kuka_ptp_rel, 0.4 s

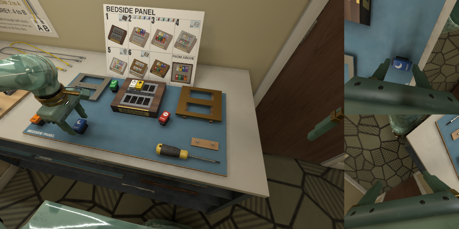R joints 129 75 -113 128 -115 109 -141, 378 -329 164, 0 1 -100, 39 92 1, 110. L joints 121 82 -127 122 112 -91 159, 375 392 51, 0 0 -100, -100 -4 0, 61. Torso joints 295. Base. Head 12 52. Camera 157 16 473, 60 13 -79, 21 -98 0

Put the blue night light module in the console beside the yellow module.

L: PTP_REL {A1 -0.16, A2 -0.19, A3 -0.04, A4 -0.14, A5 -0.05, A6 0.15, A7 -0.03}
L: GRIP(38.9)
